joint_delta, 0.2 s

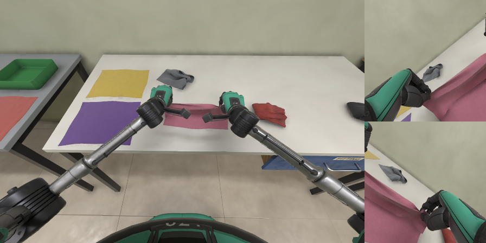R joints 20 40 -42 112 -13 -56 64, 542 -170 892, 45 -2 -89, 89 -5 45, 0, tips 16 45 122, 23 57 126, 3 56 125, -12 51 122, -27 53 109. L joints 27 25 -46 103 -13 -54 53, 567 56 901, 46 -6 -89, -88 11 -46, 0, tips 14 -41 125, 22 -51 126, 4 -49 126, -13 -47 122, -28 -49 109. Torso joints 310. Base. Head 0 49. Camera 104 0 1359, 61 0 -79, 0 -100 0

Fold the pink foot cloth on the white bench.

R498498501497490506505500t504529483i497479490m501489495r500500500l500500500 L500498501497492505503500t506461477i496524488m501513492r500500500l500500500 B500500500
